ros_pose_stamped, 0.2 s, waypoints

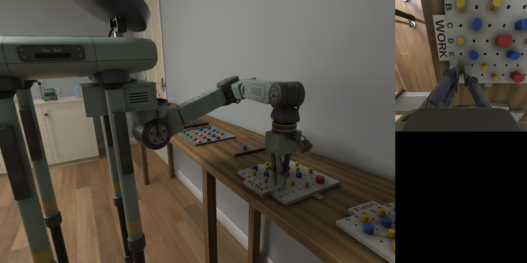R 494 -345 48, -1 0 -100, 100 -2 -1, 9. Base. Camera 6 -788 383, 44 86 -28, 88 -46 -4
pose: {position: {x: 0.4942, y: -0.3447, z: 0.0483}, orientation: {x: -0.715, y: -0.700, z: 0.002, w: 0.002}}
gripper: {position: 0.0094}
base: {forward: 0.0000, left: 0.0000, turn_left: 0.000}

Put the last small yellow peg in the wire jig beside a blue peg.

pose: {position: {x: 0.4942, y: -0.3447, z: 0.0403}, orientation: {x: -0.714, y: -0.700, z: 0.002, w: 0.002}}
gripper: {position: 0.0000}
base: {forward: -0.0001, left: -0.0001, turn_left: 0.000}
